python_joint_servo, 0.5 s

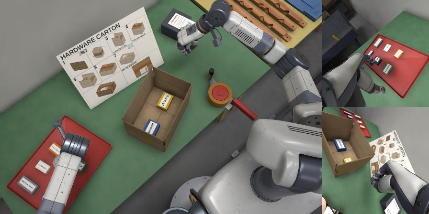R joints 57 37 -44 85 79 -80 -31, 606 -175 1038, -2 -3 -100, 42 91 -4, 0, tips 15 41 123, 21 51 126, 4 50 125, -13 51 122, -28 53 110. L joints 86 77 -99 117 63 -90 139, 457 410 995, 15 -26 -95, 3 -96 26, 80, tips 15 1 125, 24 -94 126, 6 -94 125, -10 -40 66, -21 -39 59. Torso joints 780. Base. Camera 103 247 2030, 33 -19 -93, -52 -86 0
right.servo_j([0.989, 0.644, -0.766, 1.491, 1.371, -1.393, -0.543])
right.gripper.move(0.000)
right.move_thumb(0.015, 0.041, 0.123)
right.move_index(0.021, 0.051, 0.126)
right.move_middle(0.004, 0.050, 0.125)
right.move_ring(-0.013, 0.051, 0.122)
right.move_little(-0.028, 0.053, 0.110)
left.servo_j([1.495, 1.338, -1.722, 2.049, 1.093, -1.564, 2.426])
left.gripper.move(0.080)
left.move_thumb(0.015, 0.001, 0.125)
left.move_index(0.024, -0.094, 0.126)
left.move_middle(0.006, -0.094, 0.125)
left.move_ring(-0.010, -0.040, 0.066)
left.move_little(-0.021, -0.039, 0.059)
torso.move(0.780)
base.move(0.000, 0.000, 0.000)

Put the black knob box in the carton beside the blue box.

right.servo_j([0.989, 0.645, -0.766, 1.490, 1.372, -1.393, -0.545])
right.move_thumb(0.015, 0.043, 0.122)
right.move_index(0.021, 0.048, 0.125)
right.move_middle(0.004, 0.049, 0.125)
right.move_ring(-0.013, 0.052, 0.122)
right.move_little(-0.028, 0.053, 0.109)
left.servo_j([1.311, 1.361, -1.761, 1.770, 1.072, -1.387, 2.599])
left.move_thumb(0.015, 0.001, 0.124)
